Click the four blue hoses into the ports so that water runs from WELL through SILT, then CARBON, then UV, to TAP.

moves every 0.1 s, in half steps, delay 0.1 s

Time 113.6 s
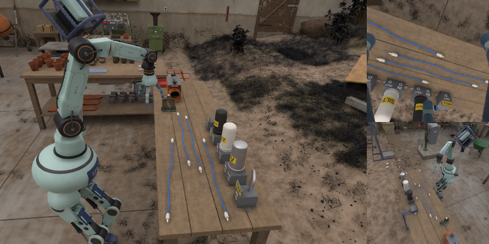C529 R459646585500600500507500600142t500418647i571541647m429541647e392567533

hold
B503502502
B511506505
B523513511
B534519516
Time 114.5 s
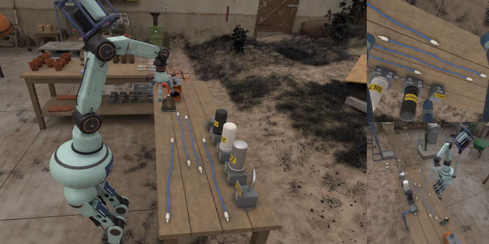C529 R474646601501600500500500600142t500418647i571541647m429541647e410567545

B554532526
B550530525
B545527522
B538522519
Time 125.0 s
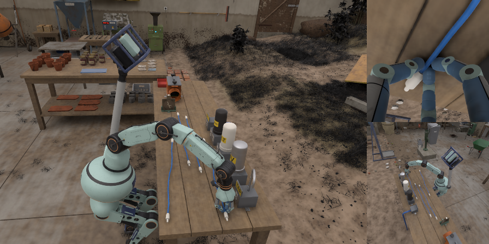C529 R567743468512599495598488514009t500486647i512508647m494506649e490657517

Rt500510495i488492493m513490490
Rt500512494i486491491m516489488
Ri488492493m516489489
Rt500511495
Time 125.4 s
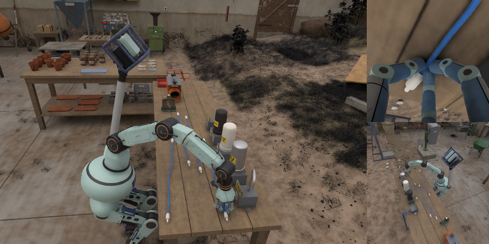C529 R567743468512599495598489514004t500487646i507506645m495505647e490657517

R502508500t500515493i486490490m520486485
R498502500498492500500t500527483i472482475m533479468
R494496500496480502500t500538470i462476454m542473445
R490488502494468504500i462475453m541473445
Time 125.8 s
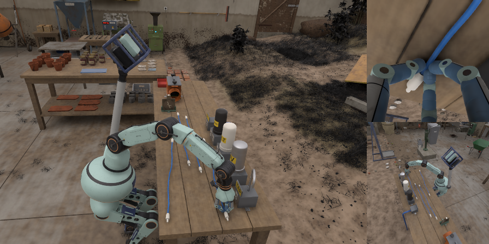C529 R566743468512599495598489516002t500487646i507506645m497505647e490657518

R488480502490460506500t500533475i465477461m538475454
R486480504488456508500t500528480i469480470m534477463
R488482506488454508500t500523485i475483478m529480472
R488484506488454508500t500519490i480486485m523483480
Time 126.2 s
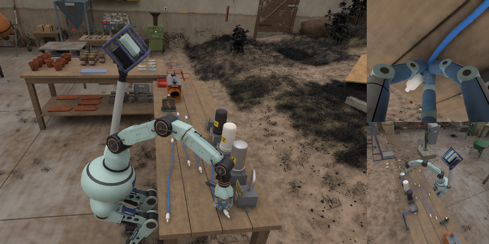C529 R564740469510599491590495543002t500488645i507506644m497505646e488653520

R486486508488454510500
R488486512488454510500
R488488514488454508500
R488490516490454508500
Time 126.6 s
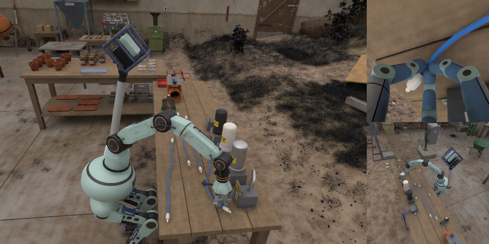C529 R561736471507598484567507574002t500488646i507507645m497505647e487649523

R488492518490454508500
R490496520488454510500
R490498520488454508500
R490502520488454508500
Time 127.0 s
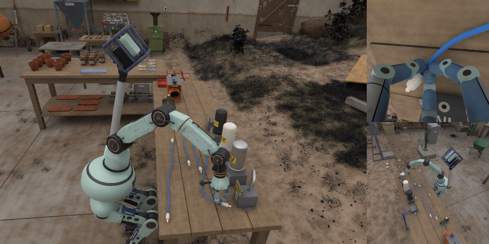C529 R558735475507597478537518591003t500488646i507507645m497505647e484643528

R492502522488454508500
R494504522490454510500
R496504520490456508500
R496506520490462506500
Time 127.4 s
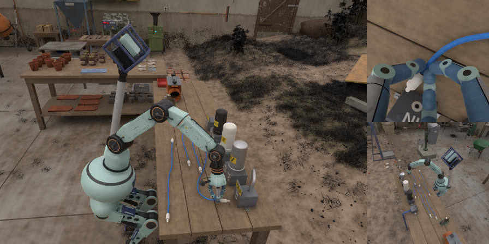C529 R557736479510596473502527596003t500488646i507507645m497505647e482640532

R496504520492472504500
R496502512496486504500
R498500504500496502500
R500500500
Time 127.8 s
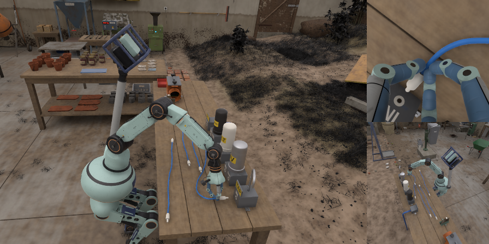C529 R556736482511595470485531594003t500488646i507507645m497505647e480637535

hold
hold
R512498500
R524496502500498502500
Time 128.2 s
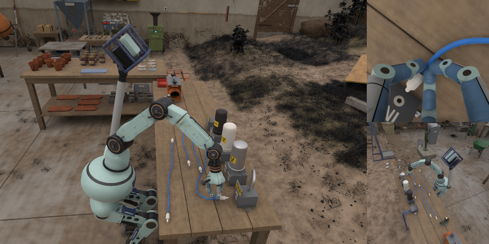C529 R556736482511595471485531594003t500488646i507507645m497505647e480637535

R530496504500496502500
R530496502
R526498502500498502500
R522502502500498502500
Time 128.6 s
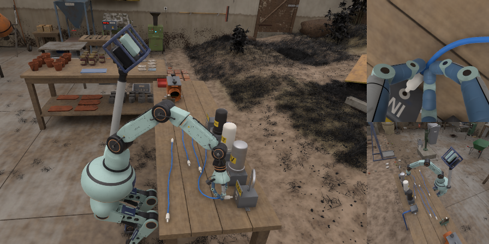C529 R562735483511595471483530594003t500488646i507507645m497505647e484641534

R518504502
R514508502
R510508502
R508506502
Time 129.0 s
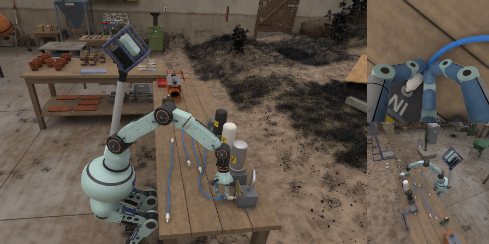C529 R566737483510595471482530594003t500488646i507507645m497505647e487644534

R508506502
R508506502
R510502502
R512498502i480485484
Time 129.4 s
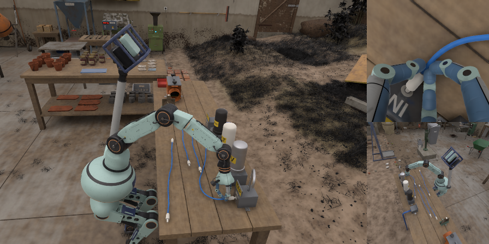C529 R568738483510595471482530594003t500488646i507507645m497505647e488646533

R518496502t500523486i476483479m528481473
R522498502t500527482i472480473m532478467
R522500502t500530479i468478468m535476461
R524498504498498498500t500533475i465477462m538475454
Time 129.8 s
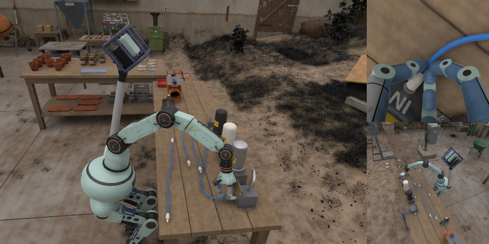C529 R570738484509595471482530594002t500488646i507507645m497505647e489648533

R530498504t500536472i463475456m540474448
R534498504t500537469i462474452m540473444
Rt500536470m540473445
Ri461474453
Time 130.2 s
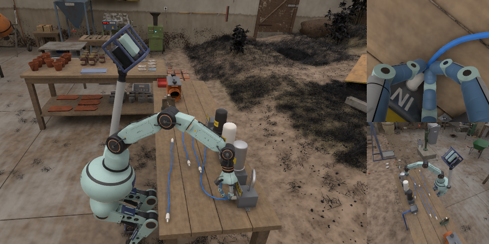C529 R572737484509595471482531593002t500489645i507507645m498505646e491650533

hold
hold
R520500502
R514500502
R508500500
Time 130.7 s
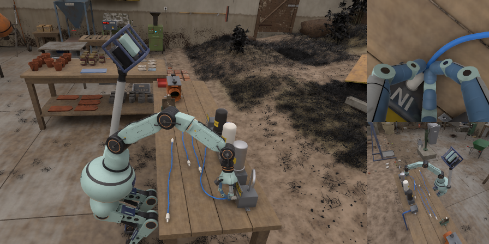C529 R572737484509595471482531593002t500489645i507507645m498505646e491650533

R504500500
R498500500
R496500498i462475454m539474446
R496500500t500528480i469479469m531478463
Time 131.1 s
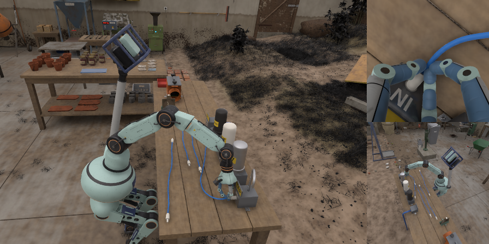C529 R571737484510595470482531593001t500489645i507507645m498505646e490648533

R498498500t500509494i490491491m508492489
R500498500t500494501i508501501m488503499
Rt500492502i511503503m484505501
Rt500492502i513503503m484505501
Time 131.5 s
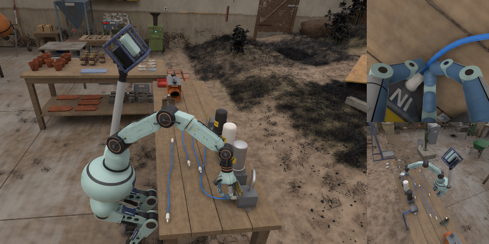C529 R571737484511595471481531593007t500486645i508508644m494507644e489647533

Rt500495501i512503503m486504502
Rt500499500i509502502m490502501
hold
Rt500494500i511503501m486504501
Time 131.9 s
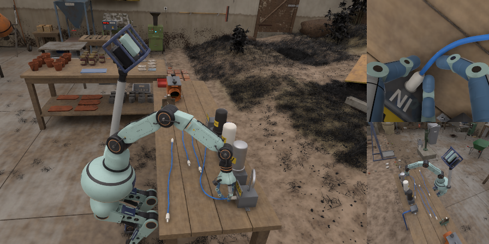C529 R570737484511595471481531593026t500480647i519511647m482511646e489647533

R498492504502492502500i511503500m486504501
R490480508504482504500i510503500m486503501
R478468516506478506500
R470460528506476508500i499500500m504499500
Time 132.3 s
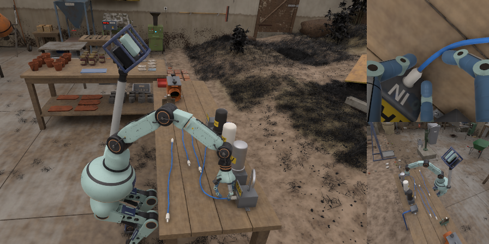C529 R569734485512596473473529592046t500474647i529514647m469515647e487645534

R469460552506474508500i494499500m508498500
R469464574506474506500
R473476600506474506500i495499500m505499500
R479488616506474506500
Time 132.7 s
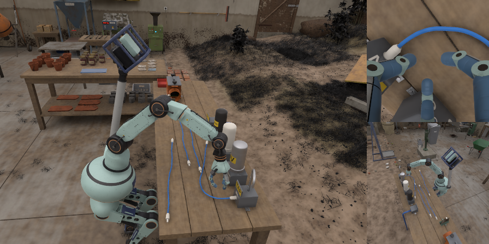C529 R563727495512597479456524587040t500474647i526514647m475514647e480636539

R483496624506474506500
R483500626508474508500
R485500626508474508500
R485500626508474506500
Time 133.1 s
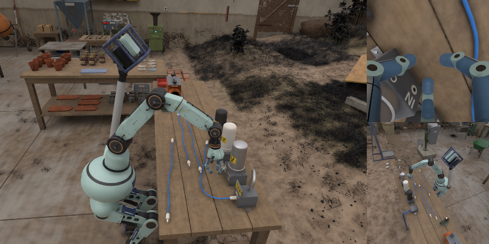C529 R558726525511598486437518576037t500473647i523513647m477513647e474630548

R485500626506476506500
R485500624506476506500
R487502624508474506500
R487500624508474508500
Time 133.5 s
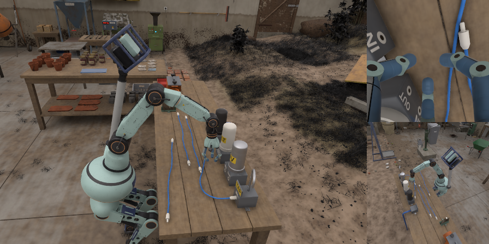C529 R555726553509599492423512563037t500473647i523513647m477513647e471627556

R487500626508474506500
R487502626508474506500
R491506624506474506500
R499514620506474506500
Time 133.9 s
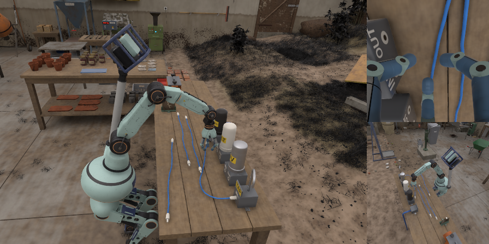C529 R552726577506600497413506549037t500473647i523513647m477513647e471628563

R509520606508474506500
R513522588508474506500
R515522568508474506500
R515520554508474506500
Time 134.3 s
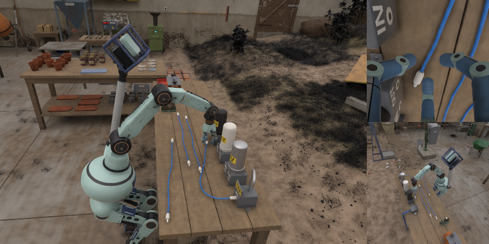C529 R554730602500600502404500529037t500473647i523513647m477513647e478634571

R512516536506476506500
R508510522506478504500
R504504510504486502500
R500500502
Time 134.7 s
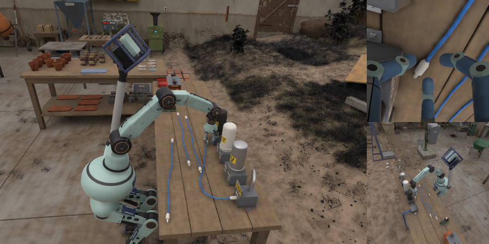C529 R556733610496600506401495511037t500473647i523513647m477513647e483641575

hold
R500500500
R500502500
R496512502
R490522504
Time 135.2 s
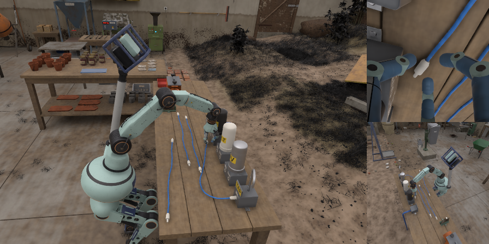C529 R556733610496600507401495511037t500473647i523513647m477513647e483641575

R488526506500502500500
R490526504
R492528502500502500500
R494530502t500505500i495497500m505497500
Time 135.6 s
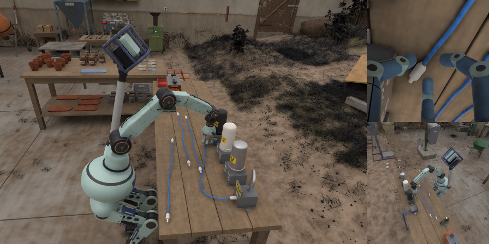C529 R554739611496600507401495512037t500473647i523513647m477513647e483641576

R496526502500502500500
R498520500t500505500i495497500m505497500
R500510500t500505500i494497500m505497500
Rt500505500i495497499m505497499
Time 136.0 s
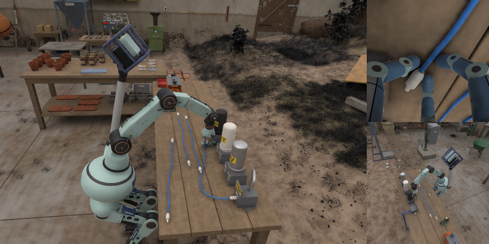C529 R553743611496600507401495513026t500479647i518511647m482510647e484642576

R500508500t500505500i495497499m505497499
Rt500505500i495497500m505497500
Rt500504500
Rt500505500i496497500m504497500
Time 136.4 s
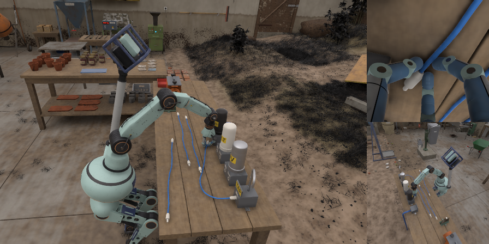C529 R553743611497600507401496513015t500484647i513508647m487508647e484642576

Rt500505500i495497500m505497500
R498510500t500506499i494497499m506496499
Rt500507499i494496499m506496499
R496512502t500502499i493496499m506495499
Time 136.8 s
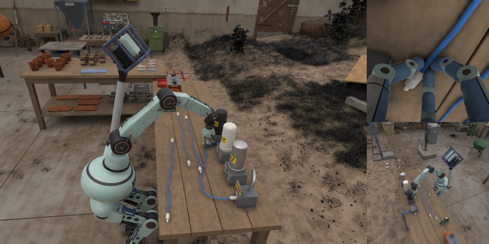C529 R553743611497600507401496513009t500485648i510507648m492506648e484642576

Ri494495499m506495499
Ri497498498m506494498
Rt500505498i495497497m504496497
Rt500510496i489494494m508494494
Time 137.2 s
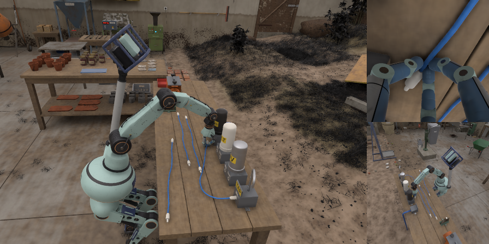C529 R553743611497600506401496513006t500484648i509505648m495504648e484642576

Rt500514494i485491491m513491490
R498512500t500515493i484490489m515490489
hold
R496510500502502504500t500518491i480488486m519487486
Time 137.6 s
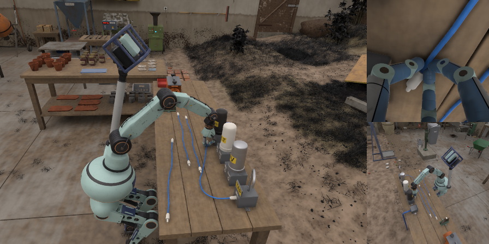C529 R553743611497600506401496513003t500485647i507504647m496505647e484642576

R492504498500510502500t500530481i467480469m532479469
R488494496500520502500t500540468i457475447m541474446
R484474492500526502500t500540467i456475445m541474444
R482456484500528500500t500536473i459477454m538476454
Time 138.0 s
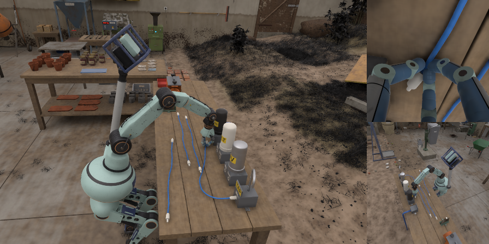C529 R552742610497600507403495523001t500487646i507504647m497504646e483641576

R476442470500528498500t500531478i463479463m534478463
R471436454500528500500t500526483i468482472m529481472
R477446430498530500500t500521488i474485480m523484480
R485466408498528500500t500524486i472484477m526483477
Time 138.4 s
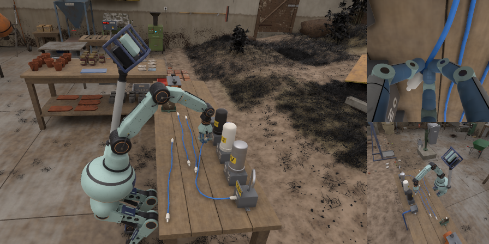C529 R546730603500600508410496543002t500487647i507504647m497504646e475632571

R493484394498528500500t500522488i474485480m524484480
R499496390498528500500
R503502390498530500500t500524486i472484477m526482477
R503504392498530500500
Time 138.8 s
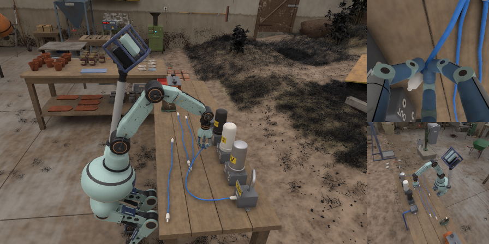C529 R545727580502600507421497562002t500486647i507504647m497504647e468626563

R503502390498528498500t500522487i474485479m524484479
R501502390498528498500t500526484i469482473m528481473
R501502392498528498500t500522487i474485479m524484479
R503504390498528500500t500522488
